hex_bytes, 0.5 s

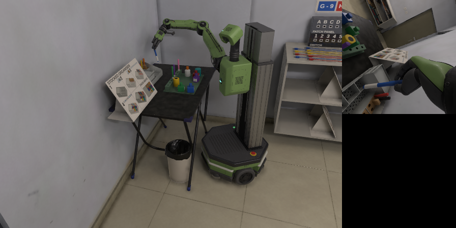R -172 664 2062, -56 82 -11, -12 -22 -97, 8, tips 14 36 124, 23 58 125, 6 60 124, -10 43 56. Base. Camera 1628, -3 53 85, 100 6 0

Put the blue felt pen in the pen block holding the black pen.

45E8158FEA8264CB72FFF800800800800800800800800800800800800800800800
